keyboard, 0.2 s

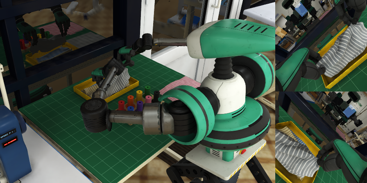R -47 843 1463, -12 98 12, -84 -17 51, 0, tips 14 41 123, 23 53 125, 6 53 124, -10 43 56, -22 42 51. L -142 864 1297, -12 99 12, 59 17 -79, 0, tips 16 -41 123, 24 -57 125, 5 -56 125, -10 -43 56, -22 -41 51. Base. Camera 1764, 2 57 82, 100 -4 0

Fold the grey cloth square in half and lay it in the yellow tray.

R> a3 r2 w2 L> a2 f1 w3
